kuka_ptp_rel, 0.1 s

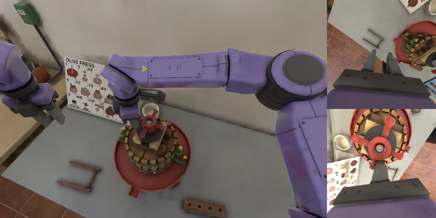R joints 110 3 80 89 80 99 133, 412 95 310, 0 -1 -100, -99 -17 0, 0. L joints 79 81 121 124 48 138 1, 390 331 363, 0 0 -100, 17 -98 0, 32. Torso joints 795. Base. Head 0 52. Camera 125 0 754, 62 0 -79, 0 -100 0

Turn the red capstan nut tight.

R: PTP_REL {A1 -0.01, A2 -0.05, A3 -0.08, A4 -0.40, A5 0.02, A6 0.06, A7 -0.38}
R: GRIP(0.2)
